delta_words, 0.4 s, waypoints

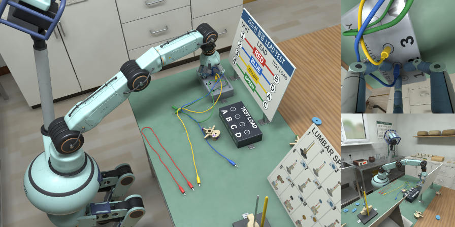R 68 1263 1359, 7 99 11, -83 0 56, 28, tips 0 -22 133, 19 11 132, -19 11 133. Base. Camera 1322, -7 74 66, 100 10 0

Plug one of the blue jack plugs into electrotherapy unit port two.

R left 18 up 56 near 11 cw 3 tipleft 2 close 1t500500500i500499500m501500500 B500500500
